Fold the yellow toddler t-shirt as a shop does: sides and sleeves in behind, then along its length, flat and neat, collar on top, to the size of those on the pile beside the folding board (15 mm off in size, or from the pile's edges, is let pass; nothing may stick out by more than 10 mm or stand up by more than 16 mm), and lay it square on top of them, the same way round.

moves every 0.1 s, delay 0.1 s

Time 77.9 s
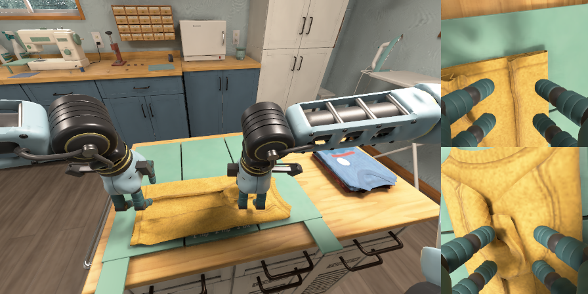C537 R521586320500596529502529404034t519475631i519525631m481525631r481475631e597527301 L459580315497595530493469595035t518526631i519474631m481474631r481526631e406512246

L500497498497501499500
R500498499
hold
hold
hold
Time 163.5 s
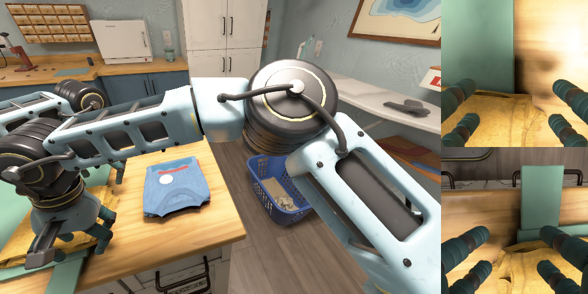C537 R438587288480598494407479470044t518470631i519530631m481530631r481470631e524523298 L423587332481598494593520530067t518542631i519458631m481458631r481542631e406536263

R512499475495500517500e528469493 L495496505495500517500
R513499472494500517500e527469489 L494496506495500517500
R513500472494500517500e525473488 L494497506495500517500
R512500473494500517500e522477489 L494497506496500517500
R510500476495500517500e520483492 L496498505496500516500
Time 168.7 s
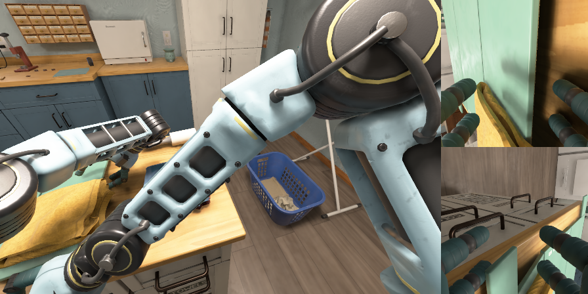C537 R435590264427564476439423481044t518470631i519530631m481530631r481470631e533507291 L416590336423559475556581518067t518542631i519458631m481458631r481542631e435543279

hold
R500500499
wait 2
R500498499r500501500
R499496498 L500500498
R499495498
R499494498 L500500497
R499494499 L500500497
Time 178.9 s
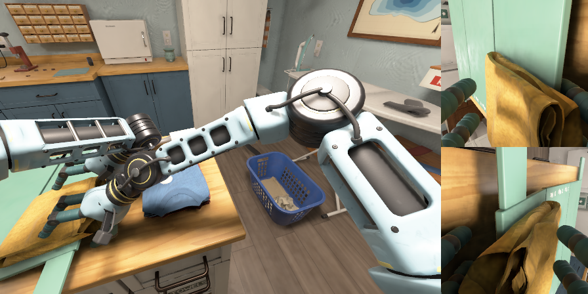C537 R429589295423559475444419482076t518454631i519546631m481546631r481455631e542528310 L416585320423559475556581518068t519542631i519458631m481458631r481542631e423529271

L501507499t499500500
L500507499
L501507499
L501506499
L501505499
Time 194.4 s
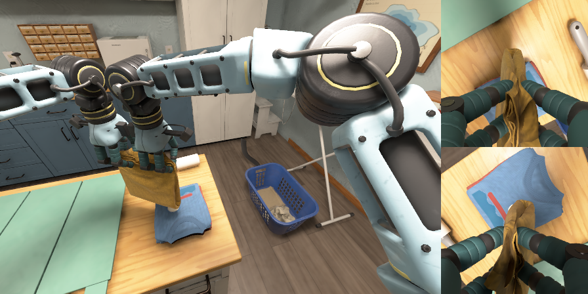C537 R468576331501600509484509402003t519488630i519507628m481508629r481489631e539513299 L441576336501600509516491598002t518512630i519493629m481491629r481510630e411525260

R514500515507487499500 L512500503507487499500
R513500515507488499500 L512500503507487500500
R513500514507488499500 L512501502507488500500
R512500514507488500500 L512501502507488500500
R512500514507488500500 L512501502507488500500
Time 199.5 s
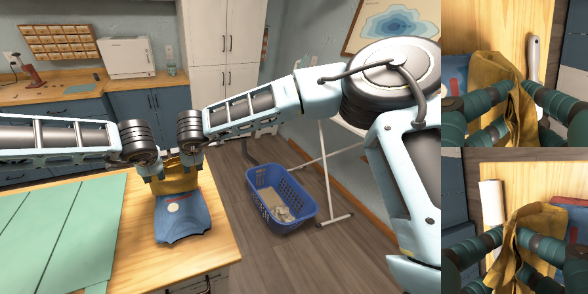C537 R479593355480583553529556423002t519488630i519507628m481507629r481489631e558518308 L453593346480582553471443577002t518512630i519493629m481491629r481511630e419518262

R506503481506500502500e507499499 L506502482505500502500
R507504481506500501500e508502501 L506504481505500502500
R506504481506500502500e508504502 L506505481506500502500e498498497
R506505482506500502500 L505506482506500502500e496502499
R505506483506500502500 L505506482506500502500e495505501
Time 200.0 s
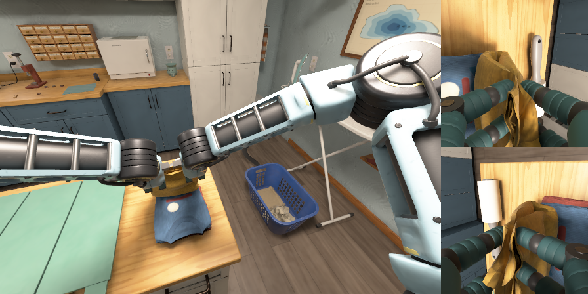C537 R481594348478578559527563427002t519488630i519507628m481507629r481489631e561517307 L455594339478577559473437573002t518512630i519493629m481491629r481511630e420515260

R505507483507500502500 L505507483507500503500
R505508482507500502500 L506508483507500503500
R505510482507500503500 L506509483508500503500
R506511483508500503500 L506510483508500502500
R506511483508500503500 L505511483508500502500
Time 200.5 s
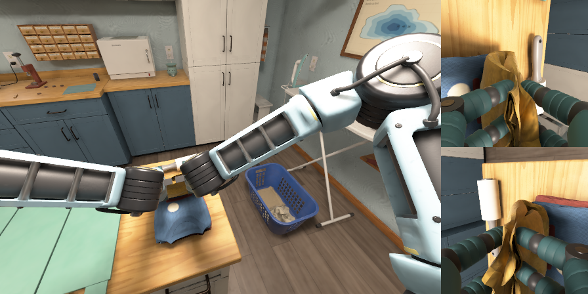C537 R483598342475571566524571434002t519488630i519507628m481507629r481489631e561518308 L457598333475571566476429566002t518512630i519493628m481492629r481511630e419516260

R505511484507500502500 L505511484507500502500
R503508488505500502500 L503508488505500502500
L502504493
Rr500519490
hold
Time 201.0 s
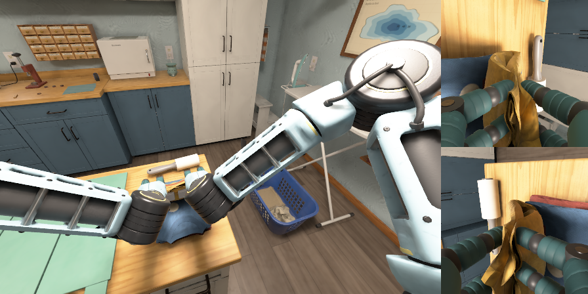C537 R485601338473565571522576439002t519488630i519507628m481507629r481489631e560519309 L459601329473565571478424561002t518512630i519493628m481492629r481511630e421517262

hold
R500499499
hold
hold
hold
L499499499
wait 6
R502504494502500500500 L502504494502500501500
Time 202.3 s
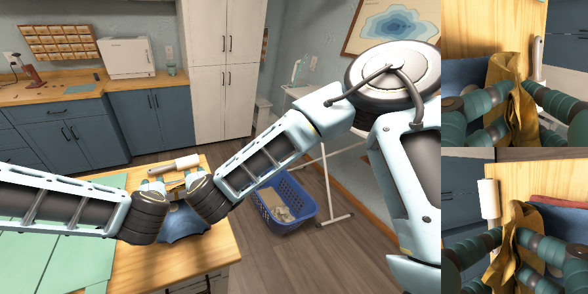C537 R485601338473565571522576439002t519488630i519507628m481507629r481489631e560519309 L459601328473565571478424561002t518512630i519493628m481492629r481511630e421517262

R503508490504500501500e492503502 L503508490504500501500e508503506
R504512487505500501500e489505503 L504512486505500502500
R505513486505500502500e488507503 L505513486505500502500
R505514486504500501500 L505514486504500502500
R504514486504500501500 L504514487504500501500
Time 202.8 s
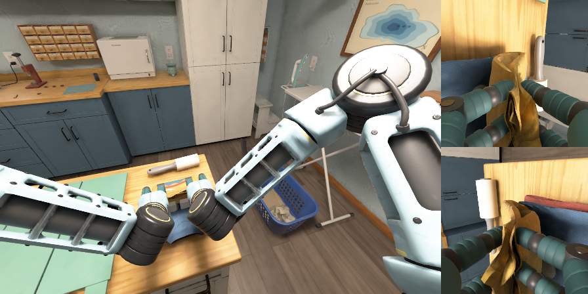C537 R486604334472561574521579443002t519488630i519506628m481507629r481489631e557520309 L460604325472561574479420557002t518512630i519493628m481492629r481511630e423518264

R504513487504500501500 L503514488504500501500
R503513488 L503514488
R503513490503500501500 L503513489503500501500
R503513490503500501500 L503513490503500501500
R503513491 L503513491
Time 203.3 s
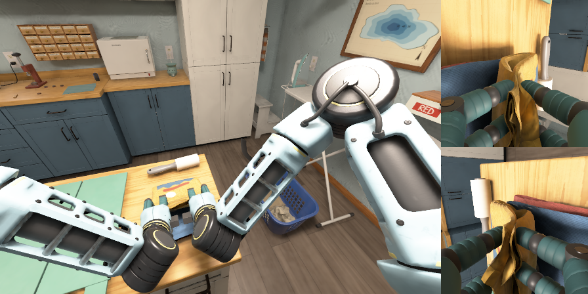C537 R487610330472557577520582447002t519488630i519506628m481507628r481489631e552524311 L461610321471557577480418553002t518512630i519493628m481492629r481511630e426522268

R502513491502500501500 L503513492502500501500
R502513492502500501500 L503513492502500501500e510509509
R502513492 L503513492
R502513493502500501500 L502512493502500500500
R502513494 L502512493
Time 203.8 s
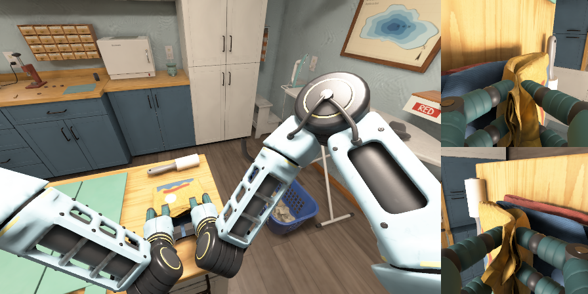C537 R488615327471555579519584449002t519488630i519506628m481507628r481489631e548529313 L462615318471554579481416551002t518512630i519493628m481492629r481511630e430526272

R502513495e490509501 L501513494501500500500
R501512495 L501512495
R501508496 L501509497
hold
hold
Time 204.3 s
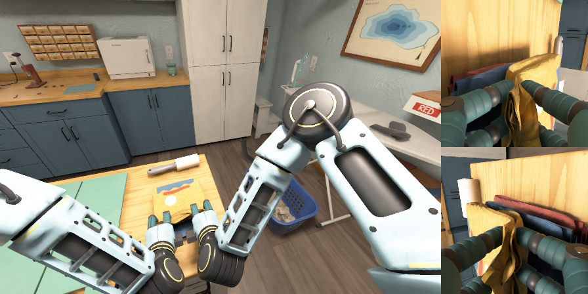C537 R489620326471554579518584450002t519488630i519506628m481506628r481489631e544533313 L463620316471554579481416550002t518512630i519493628m481492629r481511630e432530274

hold
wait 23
R500500499501500500500
hold
hold
L500499499501500500500
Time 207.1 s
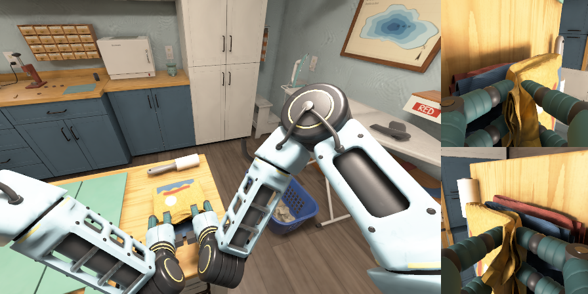C537 R489620326471553579518585450002t519488630i519506628m481506628r481489631e544533313 L463620316471554579481416550002t518512630i519493628m481492629r481511630e432531274

hold
hold
L500500499
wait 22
Rt500509496i500489495m500489495r500517492 Lt501491496i500511495m500513494r500484492
R500499499t500502498i500499499m500499499r500507496 L500499499t501498498i500501499m500503498r500494496
Rt500494500i500510502m500510502r500495499 Lt501506501i500490502m500491502r500506500
Rt500492501i500514503m500514503r500490500 Lt500509501i500486503m500487502r500510501
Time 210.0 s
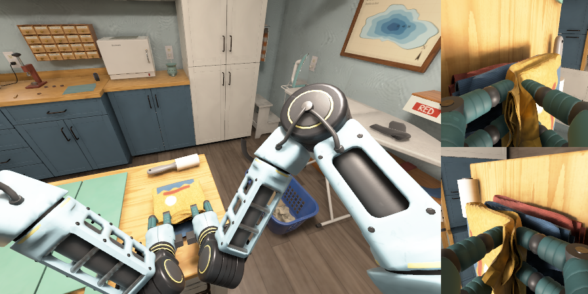C537 R489620325471553579518585450004t519487630i519507628m481508629r481489631e544533313 L463620316471553579481415550003t519512630i519493629m481491629r481512630e432531275

Rt500491502i500515503m500515503r500489501 Lt500510501i500485502m500486502r500511501
Rt500495501i500509501m500510501 Lt500505501i500491502m500487502r500507501
Ri500506501m500508501r500497500 Li500493501m500490501r500503500
Ri500505501 Li500495501m500492501
R501500500m500505501 L500500499m500493501
R501499500
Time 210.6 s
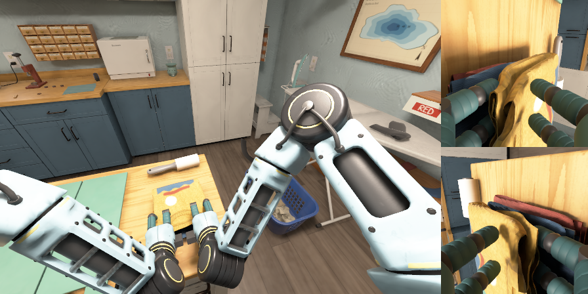C537 R489620326471553579518585450026t519479631i519521631m481521631r481479631e544533313 L463620316471553579481415550026t519521631i519479631m481478631r481522631e432531275

hold
R500499499 L500499499
R500499499m500503500 Lm500495501
Ri500501500
Rm500502500 Lm500496501
R500499498 L500499498
R501499498 Li500499500m500497501
R501499497i500499500m500501501 L501500497
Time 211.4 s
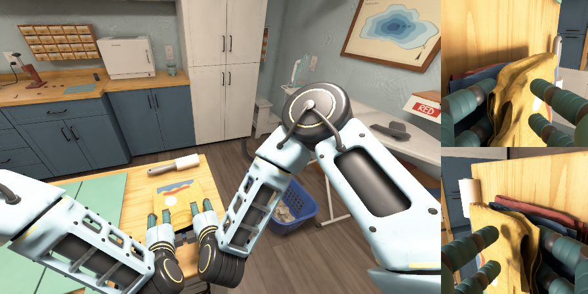C537 R489619325471553579518585450028t519479631i519522631m481523631r481479631e544533313 L463619316471553580481415550027t519521631i519478631m481477631r481521631e432530274

R502499495 L502500495
R502499493499500500500 L502500493499500500500m500498501
R503500491m500501500 L503500490i500500501
R503500489m500501500 L504500488
R504500487499500499500m500499500 L504500487499500500500e505499501
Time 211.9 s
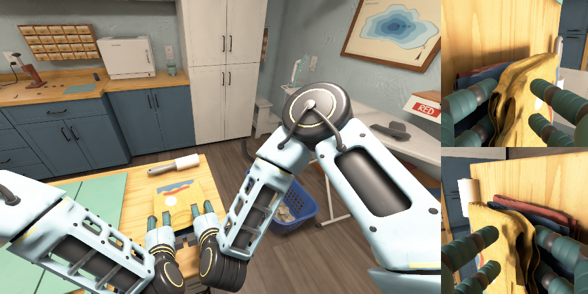C537 R490619323471554579518584449027t519479631i519522631m481522631r481479631e544533313 L464619314471554579481416550027t519521631i519478631m481478631r481522631e432530274

R504500486 L505500486
R504499486499500499500 L505500486499500500500i500499500
R504499485 L505500485499500500500m500498501
R504499486499500500500 L504500486498500500500
R504500486499500500500 L504500486i500499499
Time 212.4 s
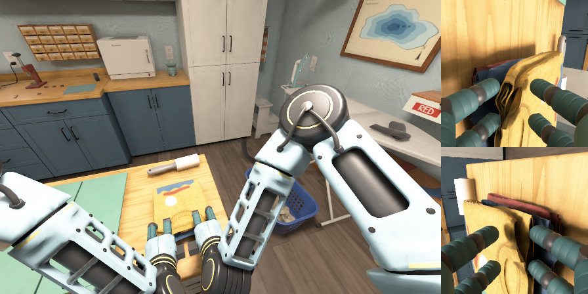C537 R491619318471555578519583448027t519479631i519521631m481521631r481479631e543534313 L465619309471555578481416551026t519521631i519479632m481479631r481522631e434531275

R504500487498500500500 L504500487498500499500i500500499
R504500488 L504500487m500497500
R504499488e497499499 L504499488i500501500
R503499488499500499500 L503499489499500500500
R503499488498500499500 L503499489498500500500
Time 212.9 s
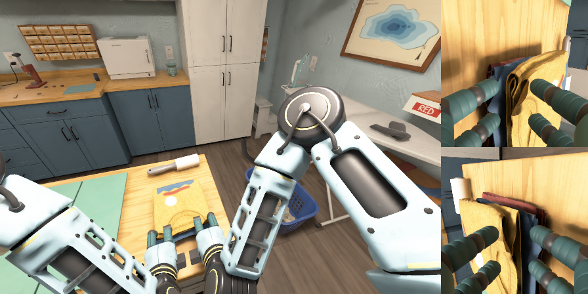C537 R493619314471557577519582447027t519479631i519521631m481521631r481479631e542534313 L467619304471557577480418553026t519521631i519479631m481478632r481522631e434531275

R503499489 L503499489m500501499
R504499489498500499500 L504499489498500499500
R504499489 L504499489m500502500
R504499489498500499500 L503498489498500499500
R503498489498500499500 L503498489m500501500e503498500
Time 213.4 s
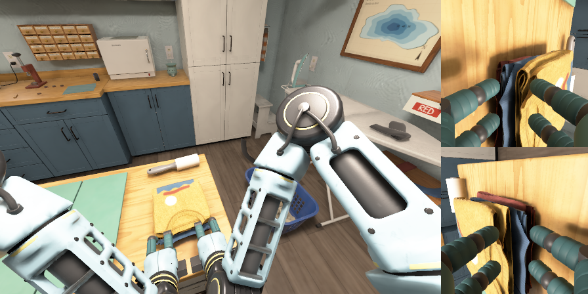C537 R494619309472559576520581445027t519479631i519521631m481521631r481479631e542534313 L468619300472559576480419555026t519521631i519479631m481478631r481522631e435531275

R502498491 L503499491
R502499494 L502499494499500500500
hold
hold
hold
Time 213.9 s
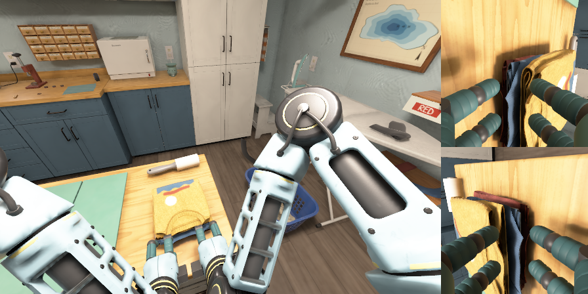C537 R495619307472560575521580443027t519479631i519521631m481521631r481479631e541535313 L469619298472560575479420556026t519521631i519479631m481479631r481522631e435531276

R500496499497500499500t500501500i500499500m500498500r500501500 L500496499497500499500t500498500i500501500m500501500r500499500
R500492500493500498500t500504499i500493498m500492498r500506498 L500493499493500498500t500495498i500506498m500506498r500493498
R500489500491500497500t500501500i500499500m500498500r500501500 L500490500491499497500t500499500i500501500m500501500r500499500
R499488500490500497500t500505499i500492498m500492498r500508498 L500488500490500496500t500495498i500507498m500507498r500493498
R499488500489500496500t500500501i500501501m500502501r500499501 L499488501489500496500t500501501i500499501m500499501r500501501
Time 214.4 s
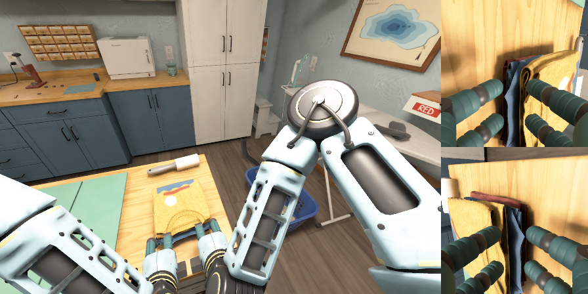C537 R495617307474566571523575438021t519481631i519518630m481517631r481482630e545532313 L469617298473566570477425562020t519519631i519482630m481482630r481518630e432529274

R499488501489500496500e527484497 L500488501489500496500
R499488501488500496500m500504501e526485496 L500488501489500496500t500502501
R499488501488500497500t500499500m500502500 L500488501489500495500
R499488502488500497500 L500488502488500495500
R499488502488500496500 L500488503488500495500
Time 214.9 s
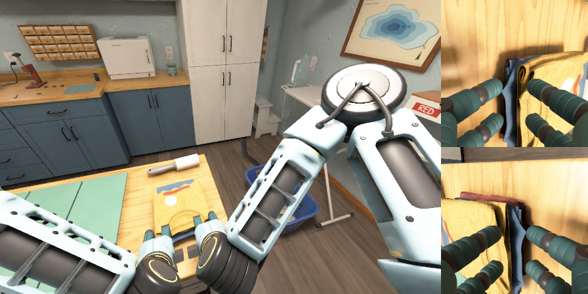C537 R495613308478578559527563427022t519481631i519519631m481519631r481481631e556526313 L469613298477577559473436572021t519519631i519482631m481481631r481519631e422524268

R498488505488500496500 L499488505488500495500
R496487508487499496500 L498488509487500495500e480495485
R494487514486499497500 L496487515487500495500
R491487520486499497500 L494487520487501494500
R489487526486499497500 L493487526487501493500
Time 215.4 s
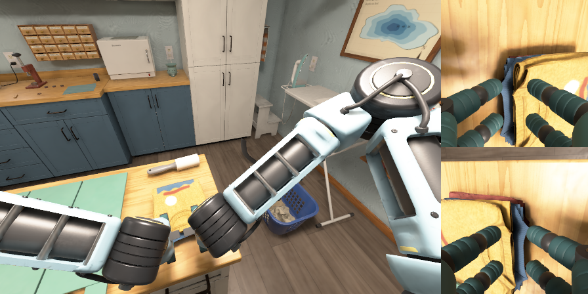C537 R494608311483588544531548418022t519481631i519519631m481519631r481481631e565524312 L468608301483588545469452582021t519519631i519481631m481481631r481519631e414522262

R488488529486499497500 L492488530487501493500
R487490531486499498500e504507503 L491491532488500493500
R487492531487499498500 L491493532488500493500
R487495533487499498500 L491496534489500494500
R487498534488499498500 L490498535489501494500
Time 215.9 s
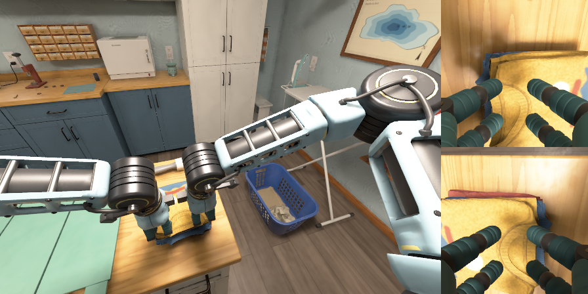C537 R489605322487596526533529410022t519481631i519519631m481519631r481481631e568527312 L465605313492596528466471589021t519519631i519481631m481481631r481519631e408526259

R486501537488499498500 L489501538490501494500
R485502540489499499500 L488502540490500494500
R484504540490499499500 L488504541491500494500
R485505539491499499500 L488505539492500495500
R487505534492499499500 L490505535493500496500
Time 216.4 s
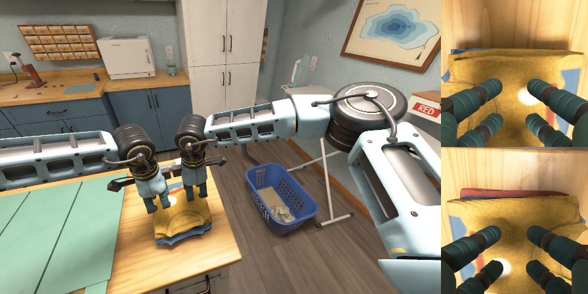C537 R482605337490599510535513407022t519481631i519519631m481519631r481481631e562534315 L460605329500599514465487593021t519519631i519481631m481481631r481519631e410533264

R489506528493500499500 L492506529494500496500
R491507522494500499500 L493507523495500497500
R493509517496500499500 L495509517496500498500
R495511513496500499500 L496511513497500499500
R496513510497500499500 L497512510497500499500
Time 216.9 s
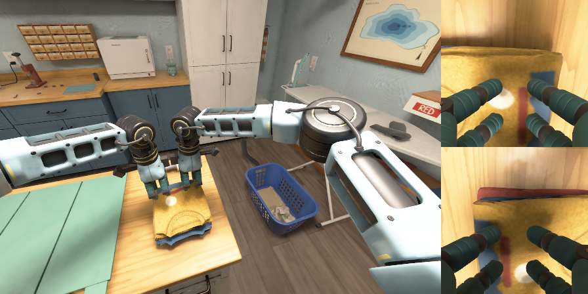C537 R478608347492600500536503407022t519481631i519519631m481519631r481481631e553540317 L457608339505600505464497593021t519519631i519481631m481481631r481519631e415540270

R497514507 L498513507
R498513505499500499500 L499513505
R499512502 L499512502
R500510500 L500510501500499500500
R501509499 L500509500
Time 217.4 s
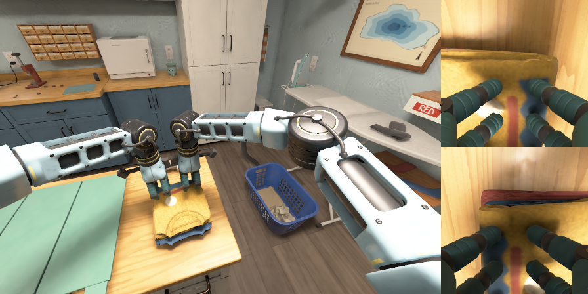C537 R477614350493600497536500407022t519481631i519519631m481519631r481481631e548545317 L456614342506600502464500593021t519519631i519481631m481481631r481519631e419544273

R501509499 L500509499
R500508499 L500508499500500500500
R500507499 L500508499
R500507499 L500507499
R500506499 L500506499
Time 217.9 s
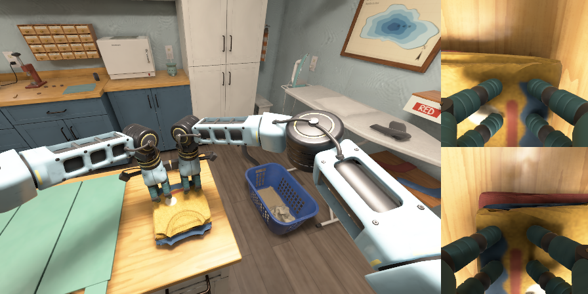C537 R477617350494600497536500407022t519481631i519519631m481519631r481481631e548547317 L456617342506600502464500593021t519519631i519481631m481481631r481519631e419546273

hold
R501502499 L501502498
hold
hold
L500500499
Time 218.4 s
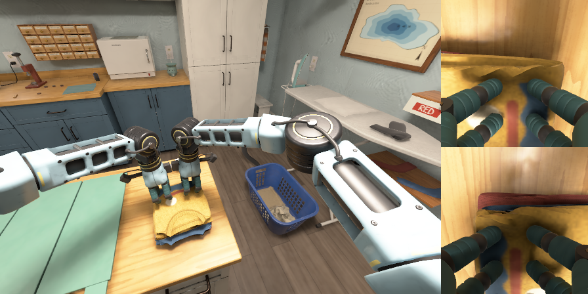C537 R477618350494600497536500407022t519481631i519519631m481519631r481481631e547547317 L456619342506600502464500593021t519519631i519481631m481481631r481519631e419547274

hold
Ri500501500
hold
R500501499 L500501499t500501500
R500503499 L500502499
Ri500501500 L500503499
R501503499t499500500 L501503499
R501503499
Ri500502500 L500502499i500499500
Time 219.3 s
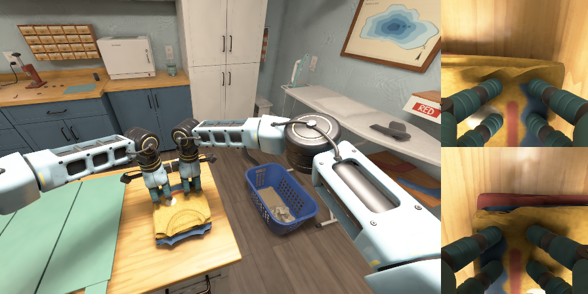C537 R477619350494600497536500407021t518481631i519518631m481519631r481481631e547548317 L456619342506600502464500593021t519519631i519482631m481481631r481519631e419548274

hold
Lm500499500
Rt501500500
Ri500502501
Lt499500500i500498501
Lr500501500
hold
Rt500499501 Lt500501500
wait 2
Ri500502501m500501500
R501499499t501498500 L501499499m500498501
R501495499 L501494499t501501501
R501491499m500501501 L501490499
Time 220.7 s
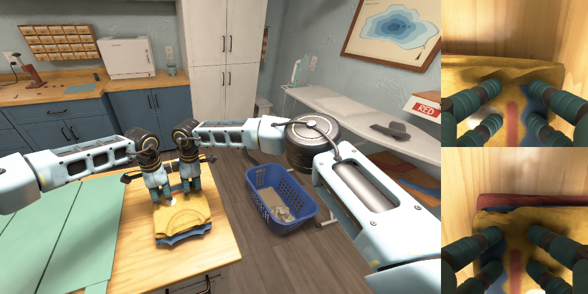C537 R477619350494600497536500407022t519481631i519519631m481519631r481481631e547548317 L456619342506600502464500593022t518519631i519481631m481481631r481519631e419548274

R501488499t500499500 L500488499
R500487498 L500487498m500501500
R500487498t499500500i500500501m500499500 L500487498t500499500i500501500
R500487498t500501500i500499500 L501487498
R501488498t500501500 L501488498
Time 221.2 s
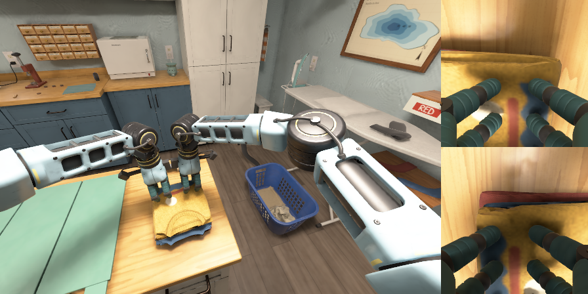C537 R477615350493600497536500407024t519480631i519521632m481520632r481481631e548546317 L456615342506600502464500593023t519520632i519480632m481480632r481519631e419546273

R502489495t500501500i500499499 L502489495e500492498
R504489491 L503489491
R506489485 L505489484
R508489477e513486499 L507489477
R510491472500500499500 L509491472
